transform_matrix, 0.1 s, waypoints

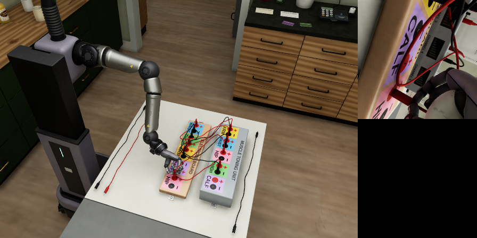R -188 -655 56, -77 -37 -51, 43 -90 1, 0, tips 14 31 90, 16 46 91, 5 37 59, -8 34 52. Base. Camera -944 -949 1185, 68 25 -69, 35 -94 1
matrix: 0.469 0.429 -0.772 -0.188 0.210 -0.903 -0.374 -0.655 -0.858 0.014 -0.514 0.056; gripper: 0.000; thumb: 0.014 0.031 0.090; index: 0.016 0.046 0.091; middle: 0.005 0.037 0.059; ring: -0.008 0.034 0.052
base: 0.000 0.000 0.000

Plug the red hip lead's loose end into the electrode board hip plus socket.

matrix: 0.482 0.421 -0.768 -0.188 0.218 -0.907 -0.360 -0.652 -0.849 0.006 -0.529 0.042; thumb: 0.015 0.033 0.089; index: 0.017 0.041 0.090
